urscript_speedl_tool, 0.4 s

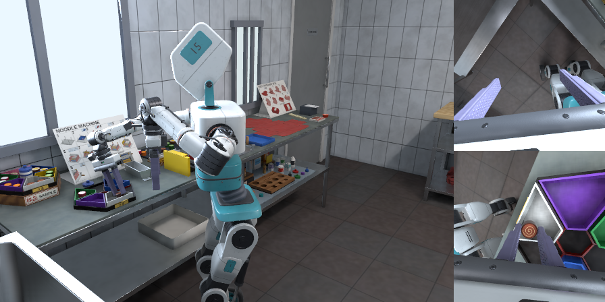R -488 718 1541, 32 94 -13, -87 34 35, 35. L -251 520 1227, 0 100 0, -16 0 99, 128. Base. Camera 1626, 0 32 95, 100 0 0

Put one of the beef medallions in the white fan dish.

speedl(in_tool([0.001, 0.003, 0.009, 0.00, 0.01, 0.02]), a=5) # right
rq_move(175) # right
speedl(in_tool([0.000, 0.000, 0.000, 0.00, 0.00, 0.00]), a=5) # left
rq_move(0) # left
set_base([0.000, 0.000, 0.000])
